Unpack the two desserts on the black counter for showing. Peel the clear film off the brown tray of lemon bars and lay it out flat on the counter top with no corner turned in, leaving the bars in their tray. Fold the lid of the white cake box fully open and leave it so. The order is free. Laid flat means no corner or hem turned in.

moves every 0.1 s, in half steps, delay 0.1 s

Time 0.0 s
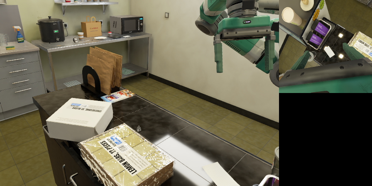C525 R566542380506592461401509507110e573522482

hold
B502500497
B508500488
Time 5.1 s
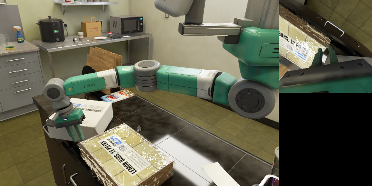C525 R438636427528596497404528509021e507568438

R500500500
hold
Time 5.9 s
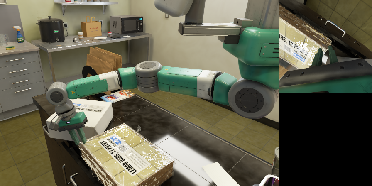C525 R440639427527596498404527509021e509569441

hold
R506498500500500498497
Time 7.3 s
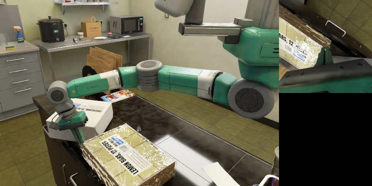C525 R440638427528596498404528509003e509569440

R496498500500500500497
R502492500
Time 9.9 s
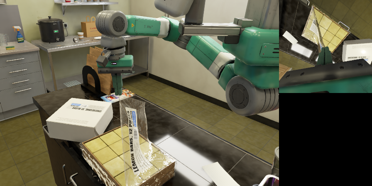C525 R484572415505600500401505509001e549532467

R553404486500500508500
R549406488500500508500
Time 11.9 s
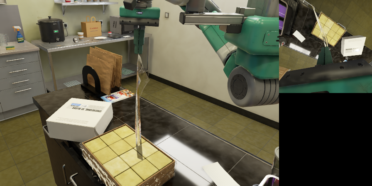C525 R498537411497600500400497509001e559511465

R500460500e500458502
R500474500e500466504
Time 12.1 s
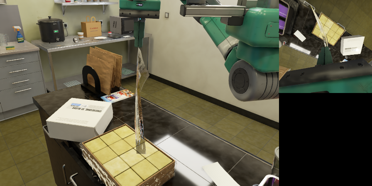C525 R498532411497600500400497509001e559506465

R500490500
hold
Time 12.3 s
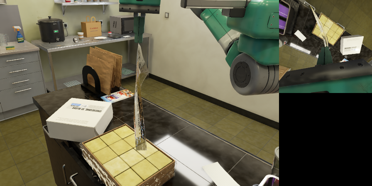C525 R498531411497600500400497509001e559504465

hold
hold
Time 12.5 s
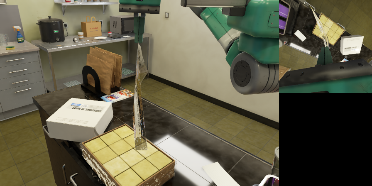C525 R498531411497600500400497509001e559504465

hold
hold
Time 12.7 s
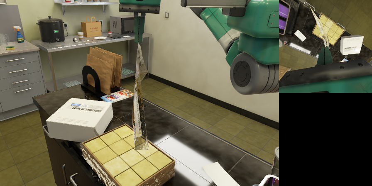C525 R498531411497600500400497509001e559504465

hold
hold
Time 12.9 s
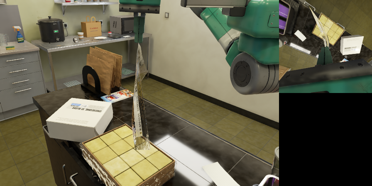C525 R498531411497600500400497509001e559504465

hold
hold
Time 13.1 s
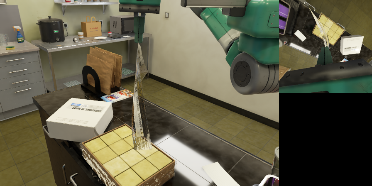C525 R498531411497600500400497509001e559504465

hold
hold
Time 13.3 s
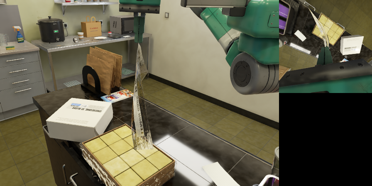C525 R498531411497600500400497509001e559504465

hold
hold
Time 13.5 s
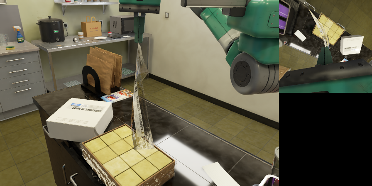C525 R498531411497600500400497509001e559504465

R503500512500512500500
R505500524500526500500
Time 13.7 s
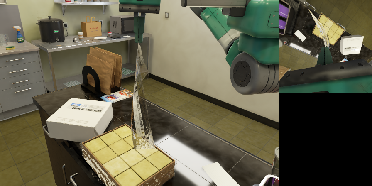C525 R498531412497600500401497512001e560504465

R508500538500540498500
R510502546500550498500
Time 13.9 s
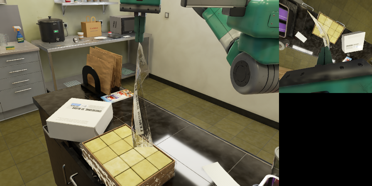C525 R499531416497600500403497525001e563503466

R512502549500556498500
R512502549498558498500
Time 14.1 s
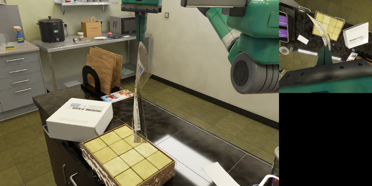C525 R500531421498600501410498544001e568502466

R512500551496556496500e531510511
R512502551494556494500e525518513
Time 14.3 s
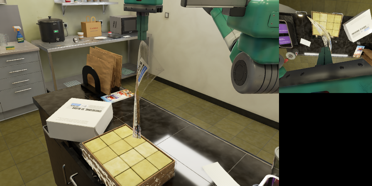C525 R501532426500600499421500562001e572503467

R512502549492556492500e528512509
R512502549490558492500e534502504
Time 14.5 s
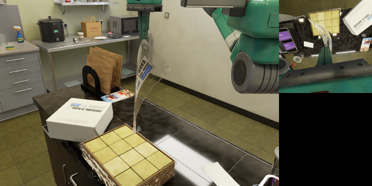C525 R502532431502600496435504576001e575504468

R512500551488556493500e536498502
R510502550486554493500
